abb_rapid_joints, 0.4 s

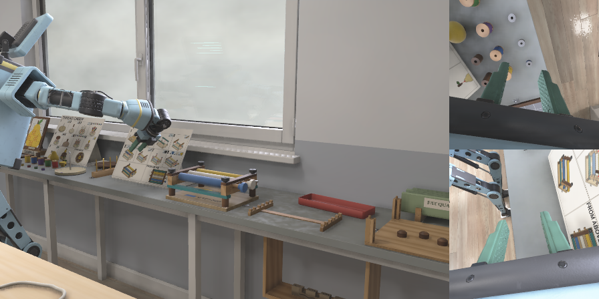R joints 69 83 -62 67 132 -97 73, 366 -546 945, -8 72 -69, 99 0 -11, 45. L joints 115 83 -97 134 -92 88 -73, 334 361 978, 1 1 -100, -83 56 0, 42. Torso joints 458. Base. Camera -1073 -2055 1274, 81 57 -16, 58 -82 1
T_ROB_R: MoveAbsJ [68.9,82.7,-61.9,66.9,132.3,-96.7,72.7], vmax, fine, tool0;
T_ROB_R: g_MoveTo 44.8;
T_ROB_L: MoveAbsJ [114.8,83.0,-97.1,134.0,-91.8,88.0,-72.8], vmax, fine, tool0;
T_ROB_L: g_MoveTo 41.6;
Set_torso [458.2];
Set_base [0.0,0.0,0.0];

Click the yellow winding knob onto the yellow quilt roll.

T_ROB_R: MoveAbsJ [68.8,82.8,-61.9,66.8,132.3,-96.7,72.6], vmax, fine, tool0;
T_ROB_L: MoveAbsJ [114.9,83.0,-97.1,134.1,-91.8,88.0,-72.7], vmax, fine, tool0;
Set_base [-0.9,34.5,0.0];
